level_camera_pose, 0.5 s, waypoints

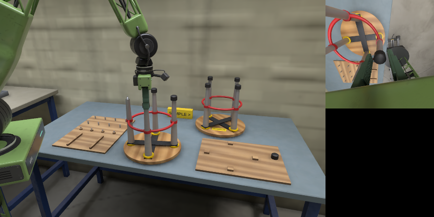R -73 331 848, 0 100 0, 3 0 -100, 39. Base. Camera 584, -1 37 93, 100 2 0
R482583462500600500503500400039 B500500500

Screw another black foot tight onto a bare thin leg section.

R482583462500600500503500400024
